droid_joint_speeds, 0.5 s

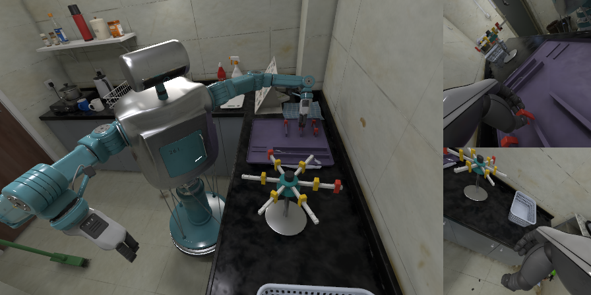R joints 101 61 -59 102 93 -97 13, 489 -309 312, -24 -9 -97, 84 47 -26, 52, tips 15 14 124, 21 80 125, 4 80 125. L joints 126 112 -118 63 122 -85 -99, 246 660 85, 2 -1 -100, -68 73 -2, 10, tips 15 -35 124, 24 -60 125, 7 -60 125. Torso joints 224. Base. Camera 857 -183 766, -69 36 -62, 55 82 -14

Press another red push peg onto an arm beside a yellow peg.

[0.00, 0.00, 0.00, 0.00, 0.00, 0.00, 0.00, 0.46, 0.000, 0.000, 0.000, 0.000, 0.000, 0.000, 0.000, 0.000, 0.000, -0.13, 0.04, 0.76, 0.43, -0.21, -0.31, 0.71, 1.00, 0.000, 0.000, 0.000, 0.000, 0.000, 0.000, 0.000, 0.000, 0.000, 0.001, 0.000, 0.000, 0.000]
